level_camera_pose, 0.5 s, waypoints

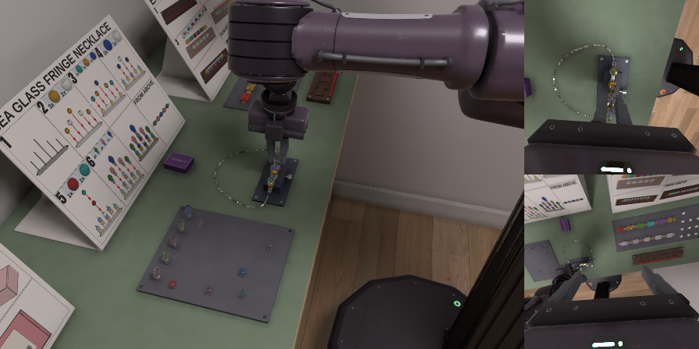R 9 364 982, 0 100 0, 35 0 94, 110. L 36 661 759, 0 100 0, 97 0 -26, 13. Camera 724, 0 68 73, 100 -1 0
R502591495500600500535500594110 L509665440500600500597500474013

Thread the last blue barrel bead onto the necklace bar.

L509665440500600500597500474028
